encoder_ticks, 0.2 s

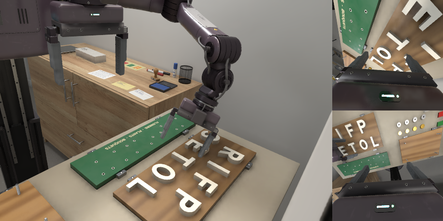R joints 150 -11 -132 93 -28 55 -156, 436 87 321, 0 0 -100, 0 -100 0, 110. L joints 79 66 -96 84 -69 22 59, 473 330 82, -5 -43 -90, 75 58 -32, 110. Torso joints 891. Base. Camera 851 -98 479, -65 60 -46, 64 76 9
3752,1920,551,3104,1730,2677,272,110,2947,2797,960,3000,1265,2304,2721,110,891,0,0,2048

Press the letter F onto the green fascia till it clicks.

3752,1919,552,3104,1729,2678,273,110,3023,2708,865,2959,1272,2274,2660,110,890,0,0,2048
